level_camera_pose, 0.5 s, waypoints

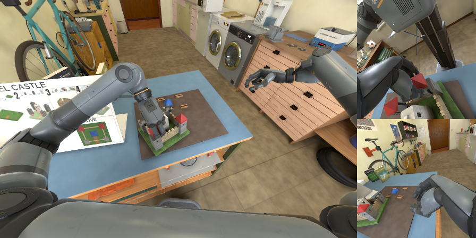R 351 356 490, -75 61 -23, -30 -1 95, 16, tips 17 30 123, 25 63 124, 6 63 125, -13 40 67. L -100 415 273, 0 100 1, -64 -1 77, 38, tips 16 -21 123, 26 -75 125, 6 -75 124, -14 -43 56. Base. Head 3 52. Camera 591, 0 78 62, 100 0 0
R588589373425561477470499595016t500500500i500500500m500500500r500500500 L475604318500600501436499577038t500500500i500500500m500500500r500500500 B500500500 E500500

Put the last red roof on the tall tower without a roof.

Ri500501500r500501500 L473608317500600500441500580023t502489498i499505500m500504499
